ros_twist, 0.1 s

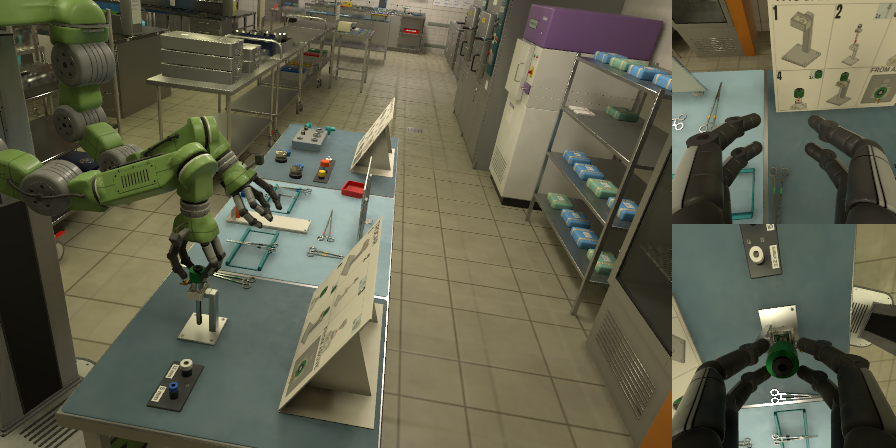R 593 23 164, 0 0 -100, -97 -22 0, 30, tips 19 -23 146, 18 22 146, -18 23 147, -18 -23 147. L 627 251 230, 67 17 -72, 25 -97 0, 52, tips 18 34 146, 18 -34 147, -18 -33 147, -18 34 147. Base. Camera 1236 -706 792, -36 82 -45, 89 45 10

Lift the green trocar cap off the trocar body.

right_twist: {linear: {x: -0.003, y: 0.002, z: -0.002}, angular: {x: -0.01, y: 0.00, z: -2.08}}
right_gripper: {position: 0.029}
right_thumb: {thumb_x: 0.000, thumb_y: 0.000, thumb_z: 0.000}
right_index: {index_x: 0.000, index_y: 0.000, index_z: 0.000}
right_middle: {middle_x: 0.000, middle_y: 0.000, middle_z: 0.000}
right_ring: {ring_x: 0.000, ring_y: 0.000, ring_z: 0.000}
left_twist: {linear: {x: 0.000, y: 0.000, z: 0.000}, angular: {x: 0.00, y: 0.00, z: 0.00}}
left_gripper: {position: 0.052}
left_thumb: {thumb_x: 0.000, thumb_y: 0.000, thumb_z: 0.000}
left_index: {index_x: 0.000, index_y: 0.000, index_z: 0.000}
left_middle: {middle_x: 0.000, middle_y: 0.000, middle_z: 0.000}
left_ring: {ring_x: 0.000, ring_y: 0.000, ring_z: 0.000}
cmd_vel: {linear: {x: 0.000, y: 0.000}, angular: {z: 0.00}}
